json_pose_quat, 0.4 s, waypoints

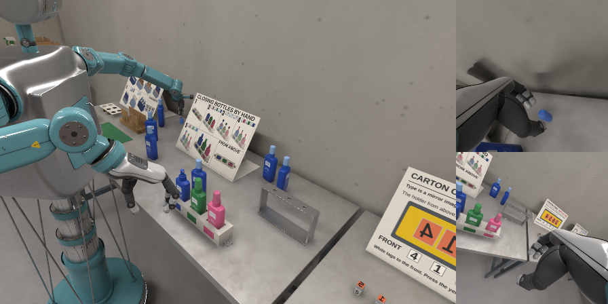R 452 -380 309, 0 -1 -100, 97 26 0, 48, tips 15 15 125, 21 78 126, 4 78 126. L 335 734 62, 0 -1 -100, 10 -99 1, 40, tips 15 -19 124, 21 -75 125, 4 -74 125. Base. Camera 603 -830 708, 2 87 -50, 100 1 5
{"right": {"position": [0.452, -0.380, 0.309], "rotation": [0.003, 0.608, 0.794, -0.001], "gripper": 0.048, "thumb": [0.015, 0.015, 0.125], "index": [0.021, 0.078, 0.126], "middle": [0.004, 0.078, 0.126]}, "left": {"position": [0.335, 0.734, 0.062], "rotation": [0.003, 0.999, 0.050, 0.001], "gripper": 0.040, "thumb": [0.015, -0.019, 0.124], "index": [0.021, -0.075, 0.125], "middle": [0.004, -0.074, 0.125]}, "base": [0.000, 0.000, 0.000]}

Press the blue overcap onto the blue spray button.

{"right": {"position": [0.452, -0.379, 0.310]}, "left": {"position": [0.337, 0.737, 0.038], "rotation": [0.002, 0.999, 0.046, 0.001], "gripper": 0.033, "thumb": [0.015, -0.025, 0.124], "index": [0.021, -0.071, 0.125], "middle": [0.004, -0.072, 0.124]}, "base": [0.000, 0.001, -0.001]}
